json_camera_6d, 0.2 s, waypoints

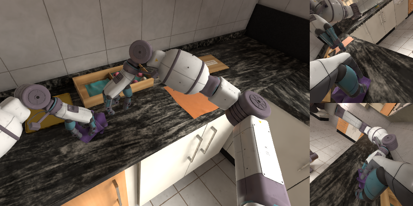R -150 24 725, -7 72 69, -84 32 -43, 22, tips 21 29 153, 22 87 154, 9 54 93. L -295 128 737, -8 71 70, -94 19 -30, 10, tips 21 -36 153, 23 -78 154, 8 -55 93. Base. Camera 662, 7 -72 -70
{"right": {"position": [-0.150, 0.024, 0.725], "rotation": [0.530, 0.613, -0.586, -0.845, 0.324, -0.426], "gripper": 0.022, "thumb": [0.021, 0.029, 0.153], "index": [0.022, 0.087, 0.154], "middle": [0.009, 0.054, 0.093]}, "left": {"position": [-0.295, 0.128, 0.737], "rotation": [0.342, 0.677, -0.652, -0.937, 0.188, -0.295], "gripper": 0.010, "thumb": [0.021, -0.036, 0.153], "index": [0.023, -0.078, 0.154], "middle": [0.008, -0.055, 0.093]}, "base": [0.000, 0.000, 0.000]}

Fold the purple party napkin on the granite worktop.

{"right": {"position": [-0.150, 0.024, 0.726], "rotation": [0.530, 0.613, -0.586, -0.845, 0.324, -0.426], "gripper": 0.022, "thumb": [0.021, 0.028, 0.153], "index": [0.022, 0.087, 0.155], "middle": [0.009, 0.054, 0.093]}, "left": {"position": [-0.295, 0.128, 0.737], "rotation": [0.342, 0.678, -0.651, -0.937, 0.189, -0.295], "gripper": 0.011, "thumb": [0.021, -0.035, 0.153], "index": [0.023, -0.081, 0.155], "middle": [0.008, -0.055, 0.093]}, "base": [0.000, 0.000, 0.000]}
